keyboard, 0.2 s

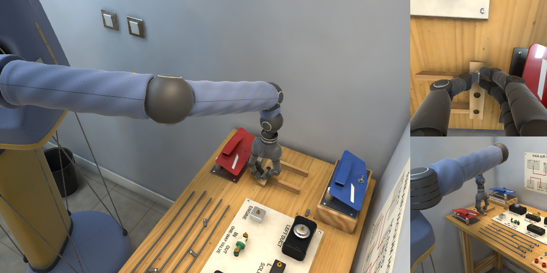R 227 1026 944, 1 100 1, -86 0 51, 1, tips 0 -12 176, 15 11 179, -15 11 179. Base. Camera 1067, 0 66 75, 100 0 0

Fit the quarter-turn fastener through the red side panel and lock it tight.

> r2 x1 thumb 0 11 -6 index 0 -9 -4 middle 0 -8 -4
